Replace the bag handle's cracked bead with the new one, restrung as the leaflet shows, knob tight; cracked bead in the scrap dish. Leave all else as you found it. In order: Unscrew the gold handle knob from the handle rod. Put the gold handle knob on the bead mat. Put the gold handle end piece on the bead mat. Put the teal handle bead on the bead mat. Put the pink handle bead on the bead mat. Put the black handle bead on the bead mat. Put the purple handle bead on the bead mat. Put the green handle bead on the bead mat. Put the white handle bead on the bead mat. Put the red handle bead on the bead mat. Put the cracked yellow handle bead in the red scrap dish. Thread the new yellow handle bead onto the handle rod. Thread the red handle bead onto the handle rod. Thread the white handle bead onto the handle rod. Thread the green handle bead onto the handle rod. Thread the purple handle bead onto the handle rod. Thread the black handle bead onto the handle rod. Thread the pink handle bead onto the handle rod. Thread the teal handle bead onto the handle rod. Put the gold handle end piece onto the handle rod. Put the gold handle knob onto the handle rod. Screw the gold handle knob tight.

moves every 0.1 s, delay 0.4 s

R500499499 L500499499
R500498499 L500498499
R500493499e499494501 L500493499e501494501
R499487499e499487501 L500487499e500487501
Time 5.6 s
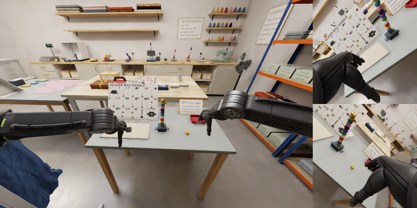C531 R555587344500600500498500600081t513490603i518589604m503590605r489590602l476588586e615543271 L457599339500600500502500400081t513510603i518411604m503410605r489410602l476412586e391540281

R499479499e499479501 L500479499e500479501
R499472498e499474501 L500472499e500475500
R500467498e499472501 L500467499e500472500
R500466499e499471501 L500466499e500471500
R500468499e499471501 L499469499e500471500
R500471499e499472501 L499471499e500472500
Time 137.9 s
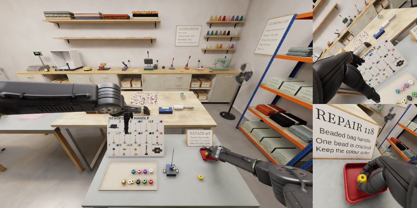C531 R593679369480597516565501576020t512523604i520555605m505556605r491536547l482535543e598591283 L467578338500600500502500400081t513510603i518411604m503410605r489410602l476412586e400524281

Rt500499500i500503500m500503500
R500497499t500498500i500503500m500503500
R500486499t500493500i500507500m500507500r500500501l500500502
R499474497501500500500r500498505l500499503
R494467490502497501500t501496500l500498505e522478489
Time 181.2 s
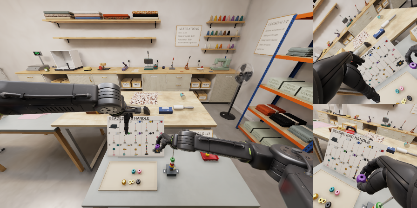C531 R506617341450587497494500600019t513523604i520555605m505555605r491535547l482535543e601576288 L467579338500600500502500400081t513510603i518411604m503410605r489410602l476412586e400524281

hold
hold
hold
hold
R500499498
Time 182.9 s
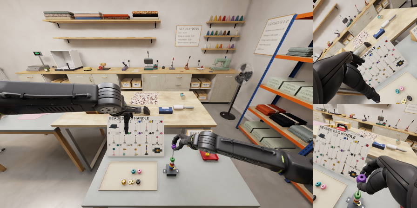C531 R523621341450587499497500600019t513523604i520555605m505555605r491535547l482535543e610575279 L467578338500600500502500400081t513510603i518411604m503410605r489410602l476412586e400524281

R500527499
R500543498
R500552498e492523500
R500551498e491523500
R500544498e492519500
R500529498
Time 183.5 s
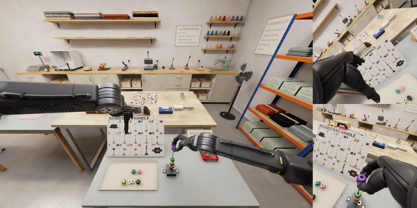C531 R523624341450587499497500600019t513523604i520555605m505555605r491535547l482535543e609577279 L467578338500600500502500400081t513510603i518411604m503410605r489410602l476412586e400524281

hold
hold
hold
hold
Rt500507499i499496499m500496499
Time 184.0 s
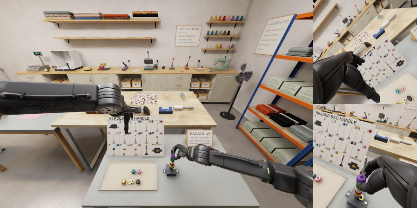C531 R523643341450587498497500600019t513523604i520555605m505555605r491535547l482535543e607585278 L467578338500600500502500400081t513510603i518411604m503410605r489410602l476412586e400524281

R501501499t500499500i500499500m500499500
Ri500501500m500501500
R502499499t500499500i500502500m500502500
R510494498t500499500i500503500m500503500
R519488494t500498500i500503500m500503500
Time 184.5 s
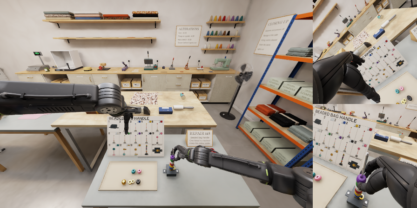C531 R523644341450587499497500600020t513523604i520555605m505555605r491535547l482535543e606586278 L467578338500600500502500400081t513510603i518411604m503410605r489410602l476412586e400524281

R521484477t500493500i500507500m500508500r500500502l500499503
R515485460t500494500r500499503
R493488455r500498504l501498505
R469493460r500499505l500499503
R449498474l500500502e478521520
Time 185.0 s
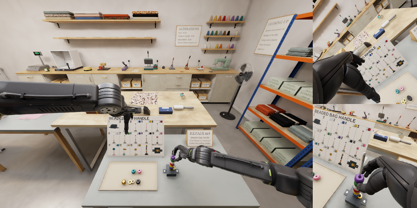C531 R526643341450587499497500600025t513520604i520559606m505558605r491535547l482535543e608584277 L467578338500600500502500400081t513510603i518411604m503410605r489410602l476412586e400524281

R438504485r500501503l500500501e465527531
R436514493500498500500r500500502l500500501e457531533
R438524496500496500500l500500501e454533529
R444534498500495501500e453533523
R448541499500494501500l501500501
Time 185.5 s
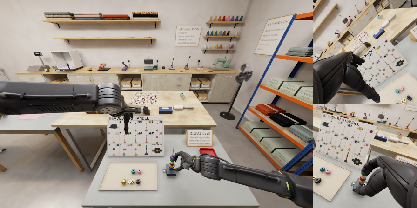C531 R521639327450587499497500600038t512514604i520565606m505564605r491534553l482533548e611585273 L467578339500600500502500400081t513510603i518411604m503410605r489410602l476412586e400524282

R451546500500493500500
R452549500500493500500
R453549501501493500500
R455547501501494500500l500499501e452524505
R462541500501494500500
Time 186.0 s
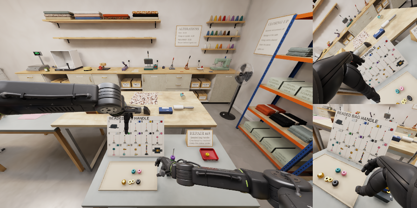C531 R496651325450587495492501600038t512514604i520565606m505565605r491534555l482533549e590601284 L467578338500600500502500400081t513510603i518411604m503410605r489410602l476412586e400524281

R470532500
R482520500500497500500
hold
hold
hold
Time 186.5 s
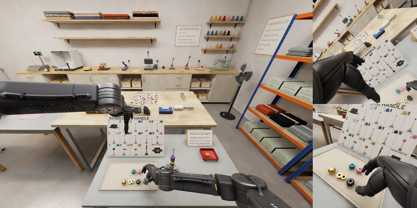C531 R479668326451587491483500599038t512514604i520565606m505564605r492534555l482533550e575609286 L467578338500600500502500400081t513510603i518411604m503410605r489410602l476412586e400524281

hold
hold
hold
R497505498
R495511497
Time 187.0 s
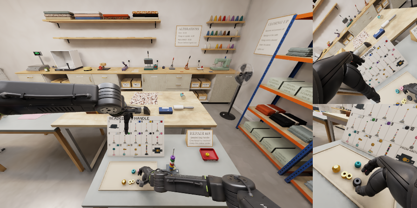C531 R474673326451587490480501598038t512514604i520565606m505564605r492534555l482532550e569611286 L467578338500600500502500400081t513510603i518411604m503410605r489410602l476412586e400524281

R493515497
R493515497
R495511497
R497506498501500500500
R500502498
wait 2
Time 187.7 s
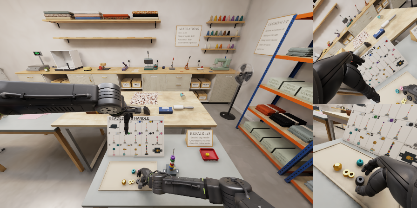C531 R473678326451587490480501598038t512514604i520565606m505564605r492534555l482532550e566613285 L467578338500600500502500400081t513510603i518411604m503410605r489410602l476412586e400524281

hold
hold
R501500500t500502500i500497500m500497500
R501501500t500508500i500491500m500492500
Rt500512500i500488500m500488500
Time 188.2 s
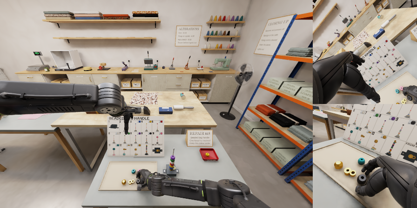C531 R472679325451587490480500598038t512514604i520565606m505564605r492534555l482532550e565615284 L467578338500600500502500400081t513510603i518411604m503410605r489410602l476412586e400524281

Rt500502500i500498500m500499500
Rt501506499i499497499m500497499r500500499l500501499
Rt501512497i499495498m500496498r500500497l501500498
Rt501514497i499493498m500493498l501500498
R501497499t501514497i499491498m500493498l501500498
R501485499r500500498l501500498
R502470500t501513496m499493497r500500498e510487511
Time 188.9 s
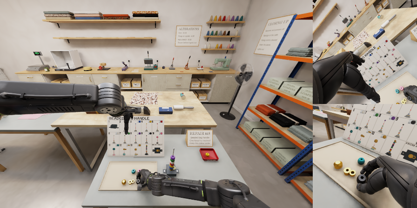C531 R472680325451587490480500598022t513522604i520557605m505557605r492534555l482533550e565615284 L467578338500600500502500400081t513510603i518411604m503410605r489410602l476412586e400524281

R507453501500501500500t501514496r500500498l500500498e518478515
R513441503500502500500e525472517
R521435505500503500500r500500498l500500498e531468515
R528433507500504500500e534466513
R532433508499504500500e535464511
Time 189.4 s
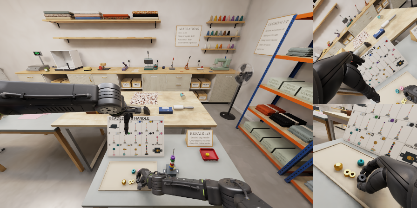C531 R472676325451587490480500598020t513523604i520555605m505556605r492534552l483533547e567613285 L467578338500600500502500400081t513510603i518411604m503410605r489410602l476412586e400524281

R533433509499504500500r500501498l500501499e535463508
R533433509499504500500e533462506
R533433509500504500500e532461504
R536435509500505500500e532460501
R540439510500505500500e534461496
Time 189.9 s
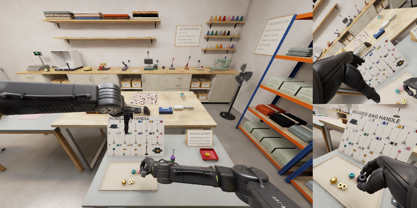C531 R481649328451587493486500599019t513523604i520555605m504555605r492533549l482533544e581599291 L467579338500600500502500400081t513510603i518411604m503410605r489410602l476412586e400524281

R548449513500505500500e538463488
R556460516500504500500
R564474519500504500500
R565487519
R554502516500503500500
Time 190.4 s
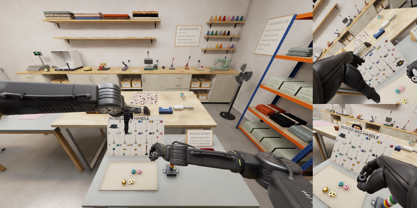C531 R494625332450587496492500600019t513523604i520555605m504555605r492534548l482534544e592586291 L467579338500600500502500400081t513510603i518411604m503410605r489410602l476412586e400524281

R538512511
R521513506
hold
R503503500
hold
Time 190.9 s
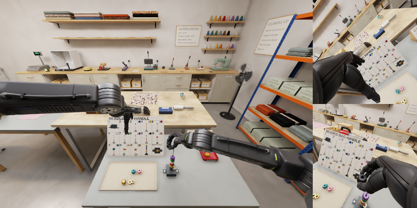C531 R519616340450587499497500600019t513523604i520555605m504555605r492534548l482534544e609576280 L467579338500600500502500400081t513510603i518411604m503410605r489410602l476412586e400524281

Rt500514496m501494498r500501499l500501499
hold
hold
R498500499
R497502499
